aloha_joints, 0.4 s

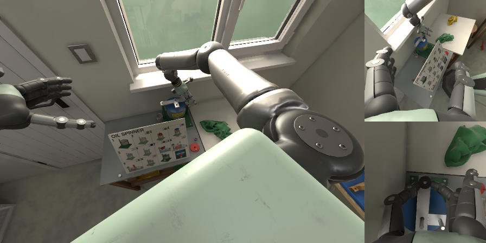R joints 88 22 -122 50 -81 1 -52, 617 -402 212, -11 -42 -90, -99 16 5, 18, tips 0 -19 144, 23 87 141, 0 17 146, -23 78 145. L joints 72 61 -38 131 -68 19 173, 457 88 586, 23 -78 -58, -97 -15 -18, 126, tips 0 76 145, 23 -74 147, 0 -74 147, -23 -74 147. Torso joints 844. Base. Camera 115 -37 837, 46 -30 -84, -54 -84 0
[1.251, 1.057, -0.656, 2.280, -1.178, 0.331, 3.014, 1.00, 0.000, 0.076, 0.145, 0.023, -0.074, 0.147, 0.000, -0.074, 0.147, -0.023, -0.074, 0.147, 1.528, 0.391, -2.137, 0.869, -1.410, 0.012, -0.899, 0.14, 0.000, -0.019, 0.144, 0.023, 0.087, 0.141, 0.000, 0.017, 0.146, -0.023, 0.078, 0.145, 0.844, 0.000, 0.000, 0.000]

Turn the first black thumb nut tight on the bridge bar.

[1.252, 1.055, -0.656, 2.282, -1.179, 0.329, 3.017, 1.00, 0.000, 0.076, 0.145, 0.023, -0.074, 0.147, 0.000, -0.074, 0.147, -0.023, -0.074, 0.147, 1.588, 0.523, -2.139, 1.114, -1.320, -0.071, -1.028, 0.16, 0.000, -0.020, 0.144, 0.023, 0.088, 0.141, 0.000, 0.018, 0.146, -0.023, 0.078, 0.145, 0.844, 0.000, 0.000, 0.000]
